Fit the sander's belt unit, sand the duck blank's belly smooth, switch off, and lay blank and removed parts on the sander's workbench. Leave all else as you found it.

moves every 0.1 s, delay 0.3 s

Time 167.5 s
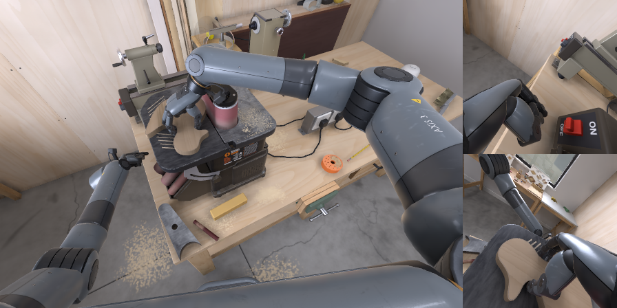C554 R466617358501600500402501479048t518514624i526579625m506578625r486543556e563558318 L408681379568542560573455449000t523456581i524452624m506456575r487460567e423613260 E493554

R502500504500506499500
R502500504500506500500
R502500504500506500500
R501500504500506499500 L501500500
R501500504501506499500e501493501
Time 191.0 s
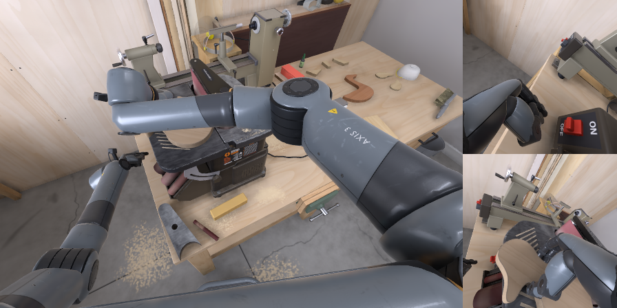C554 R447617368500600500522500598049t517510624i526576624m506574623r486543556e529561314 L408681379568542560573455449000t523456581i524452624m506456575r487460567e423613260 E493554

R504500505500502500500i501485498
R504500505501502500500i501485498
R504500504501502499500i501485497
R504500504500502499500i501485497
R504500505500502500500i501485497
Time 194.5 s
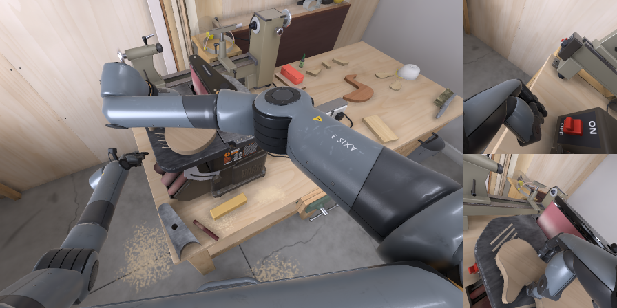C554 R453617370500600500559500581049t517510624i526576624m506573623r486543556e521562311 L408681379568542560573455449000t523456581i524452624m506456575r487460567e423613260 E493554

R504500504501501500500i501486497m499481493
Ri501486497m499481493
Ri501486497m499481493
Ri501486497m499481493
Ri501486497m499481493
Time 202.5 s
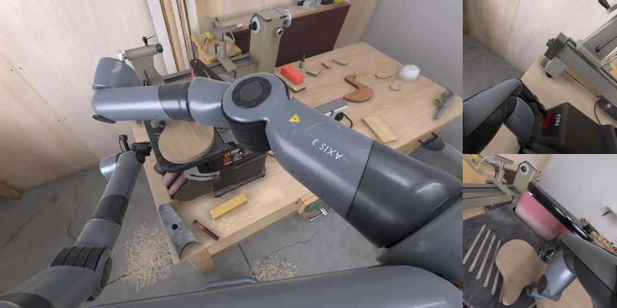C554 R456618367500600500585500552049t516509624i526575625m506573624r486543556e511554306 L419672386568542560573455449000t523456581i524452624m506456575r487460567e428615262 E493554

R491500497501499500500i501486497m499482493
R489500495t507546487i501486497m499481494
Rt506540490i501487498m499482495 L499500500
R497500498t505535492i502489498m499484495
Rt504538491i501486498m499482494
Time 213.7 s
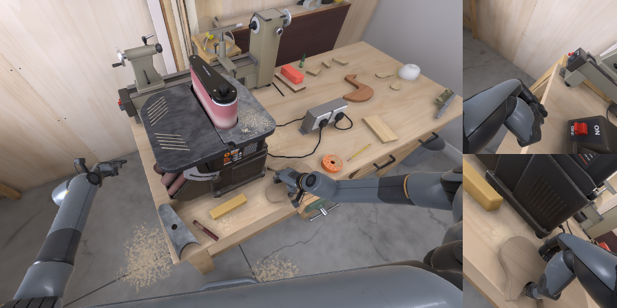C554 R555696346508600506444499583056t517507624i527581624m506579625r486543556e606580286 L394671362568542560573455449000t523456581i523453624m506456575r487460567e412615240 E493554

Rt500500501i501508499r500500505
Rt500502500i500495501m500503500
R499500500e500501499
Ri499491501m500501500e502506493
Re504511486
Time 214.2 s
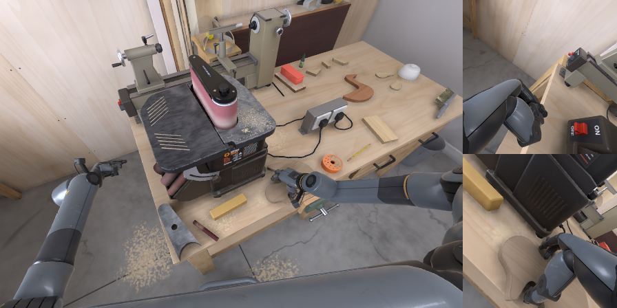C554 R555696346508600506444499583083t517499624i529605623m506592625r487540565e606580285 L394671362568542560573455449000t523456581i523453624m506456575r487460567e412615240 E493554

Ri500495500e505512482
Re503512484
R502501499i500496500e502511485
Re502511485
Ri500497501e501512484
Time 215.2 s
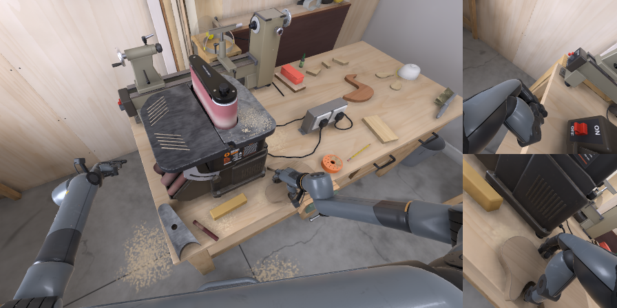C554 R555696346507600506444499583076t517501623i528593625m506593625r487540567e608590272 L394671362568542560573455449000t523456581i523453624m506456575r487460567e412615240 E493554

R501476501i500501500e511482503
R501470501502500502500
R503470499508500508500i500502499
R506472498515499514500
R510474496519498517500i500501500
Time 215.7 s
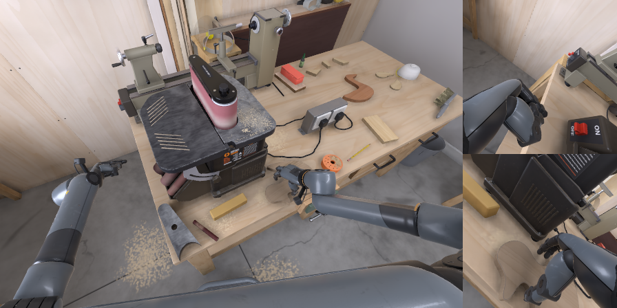C555 R555688346507600506444499583075t517501623i528591625m506593625r487540567e611588269 L394671362568542560573455449000t523456581i523453624m506456575r487460567e412615239 E493554

R515476496520499517500 L501499499
R517478497520500518500
R515478498520500518500
R512481498518500516500
R508486499514500512500
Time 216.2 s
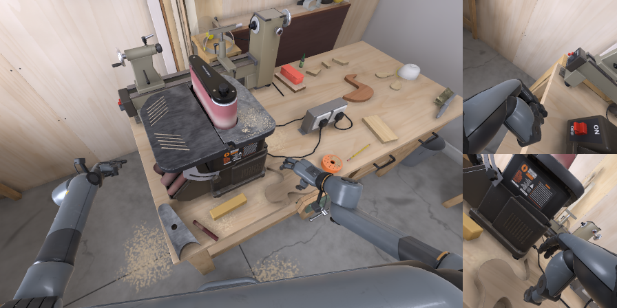C554 R558673347481592535447461575076t517501623i528593625m506593625r487540567e610597243 L394671362568542560573455448000t523456581i523453624m506456575r487460567e412615240 E493554

R504493499508500507500 L500500500
R502498499
R501500500501500501500
hold
hold
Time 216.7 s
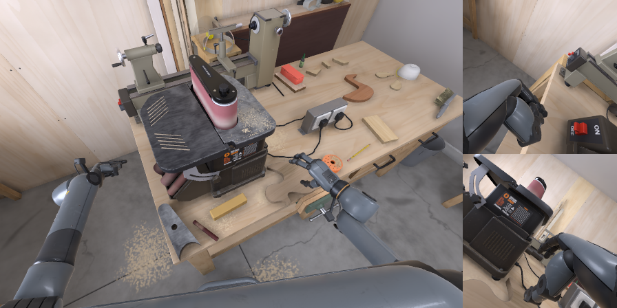C554 R562664346462575555458433562076t517501623i528593625m506593625r487540567e598607228 L394671362568542560573455449000t523456581i523453624m506456575r487460567e412615239 E493554

hold
hold
hold
R499500500
hold
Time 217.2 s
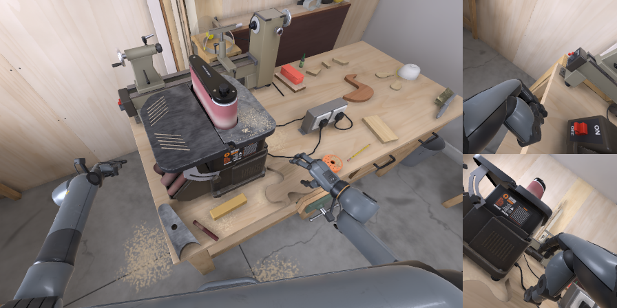C555 R563664346462574555459433562076t517501623i528593625m506593625r487540567e598608228 L394671362568542560573455449000t523456581i523453624m506456575r487460567e412615239 E493554

hold
hold
hold
hold
hold
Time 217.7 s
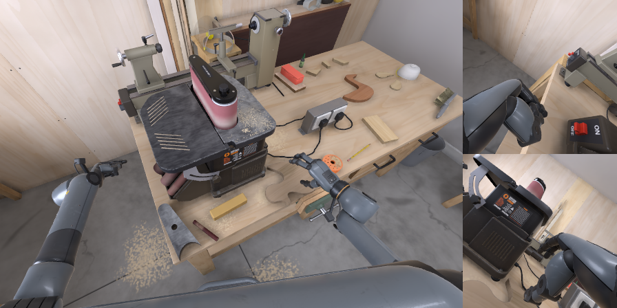C555 R562664346462574555459433562076t517501623i528593625m506593625r487540567e598608228 L394671362568542560573455449000t523456581i523453624m506456575r487460567e412615239 E493554

done
